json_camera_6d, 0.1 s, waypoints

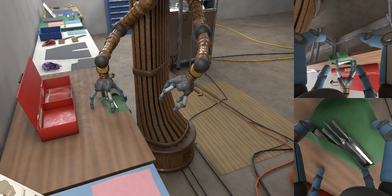R -252 30 1407, 4 86 50, 43 44 -79, 180, tips 0 -100 179, 100 0 179, 1 100 179, -100 0 179. L 137 9 1289, -52 64 56, 38 76 -53, 119, tips 0 70 179, 70 0 179, 0 -69 179, -69 0 179. Base. Camera 1599, -3 -86 -51
{"right": {"position": [-0.252, 0.030, 1.407], "rotation": [0.900, -0.248, 0.358, 0.434, 0.440, -0.786], "gripper": 0.180, "thumb": [0.000, -0.100, 0.179], "index": [0.100, 0.000, 0.179], "middle": [0.001, 0.100, 0.179], "ring": [-0.100, 0.000, 0.179]}, "left": {"position": [0.137, 0.009, 1.289], "rotation": [0.766, 0.064, 0.639, 0.376, 0.762, -0.528], "gripper": 0.119, "thumb": [0.000, 0.070, 0.179], "index": [0.070, 0.000, 0.179], "middle": [0.000, -0.069, 0.179], "ring": [-0.069, 0.000, 0.179]}, "base": [0.000, 0.000, 0.000]}

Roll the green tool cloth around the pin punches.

{"right": {"position": [-0.254, 0.034, 1.408], "rotation": [0.900, -0.245, 0.361, 0.435, 0.447, -0.781], "gripper": 0.187, "thumb": [0.000, -0.104, 0.179], "index": [0.104, 0.000, 0.179], "middle": [0.000, 0.105, 0.179], "ring": [-0.103, 0.000, 0.179]}, "left": {"position": [0.137, 0.009, 1.288], "rotation": [0.765, 0.060, 0.642, 0.378, 0.764, -0.522], "gripper": 0.119, "thumb": [0.000, 0.069, 0.179], "index": [0.069, 0.000, 0.179], "middle": [0.000, -0.070, 0.179], "ring": [-0.069, 0.000, 0.179]}, "base": [0.000, 0.000, 0.000]}
